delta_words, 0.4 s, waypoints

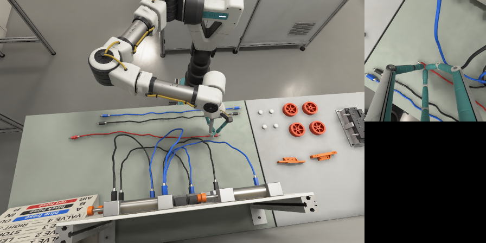R 202 848 295, 20 95 -25, -97 17 -16, 5, tips 0 -10 196, 6 4 195, -7 4 195. Base. Camera 904, 6 93 37, 100 -6 0

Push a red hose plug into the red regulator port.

R left 4 down 35 near 2 tipaway 0 open 20t500492503i510505505m491505504 B500500500
